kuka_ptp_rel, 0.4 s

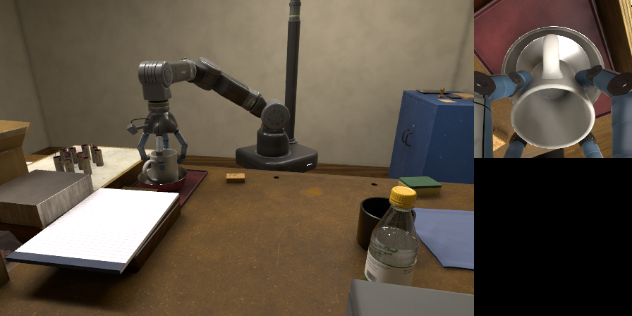R joints -58 -58 -96 79 123 -91 -17, 146 -533 90, 1 0 -100, -89 46 -1, 72, tips 0 -44 146, 44 0 146, 0 43 146, -44 0 146. Camera 979 -807 404, -79 51 -34, 55 84 -1

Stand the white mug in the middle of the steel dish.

PTP_REL {A1 -0.34, A2 0.70, A3 0.58, A4 -1.37, A5 0.55, A6 -1.37, A7 -0.48}
GRIP(75.9)
SET_thumb({thumb_x 0.0, thumb_y -17.3, thumb_z 3.7})
SET_index({index_x 22.9, index_y -0.4, index_z 5.1})
SET_middle({middle_x -1.3, middle_y 21.3, middle_z 4.8})
SET_ring({ring_x -22.0, ring_y 1.7, ring_z 4.4})
